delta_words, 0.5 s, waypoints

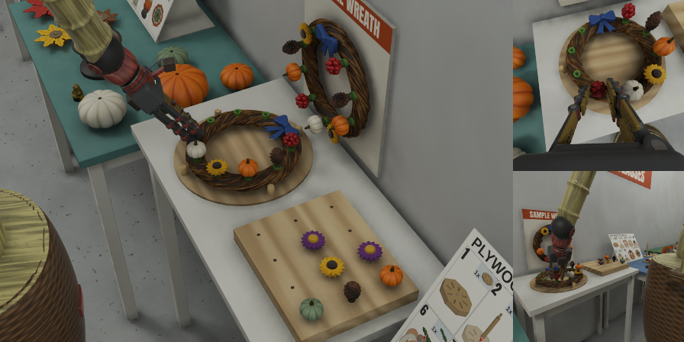R -188 1108 1312, 55 83 11, 21 -1 -98, 34. Base. Camera 1151, -2 69 72, 100 3 0

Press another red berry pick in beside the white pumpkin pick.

R right 1 up 5 tipleft 1 close 34 B500500500
